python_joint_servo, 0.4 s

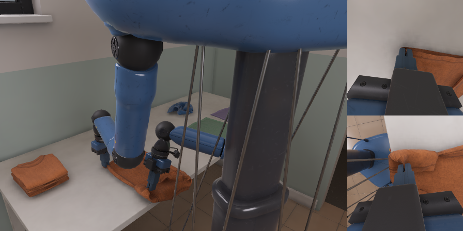R joints -55 -1 102 17 -91 -60, 248 138 844, -15 31 -94, 90 44 0, 3. L joints 8 11 85 -1 -96 17, 500 276 819, -1 1 -100, 43 -90 -2, 3. Torso joints 732. Base. Camera -504 365 1484, 85 -35 -40, -38 -93 2
right.servo_j([-0.955, -0.018, 1.772, 0.305, -1.583, -1.043])
right.gripper.move(0.003)
left.servo_j([0.135, 0.197, 1.475, -0.016, -1.684, 0.304])
left.gripper.move(0.003)
torso.move(0.732)
base.move(0.000, 0.000, 0.000)

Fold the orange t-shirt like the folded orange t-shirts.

right.servo_j([-0.846, -0.030, 1.826, 0.378, -1.661, -1.195])
right.gripper.move(0.000)
left.servo_j([0.096, 0.213, 1.482, -0.068, -1.725, 0.335])
left.gripper.move(0.004)
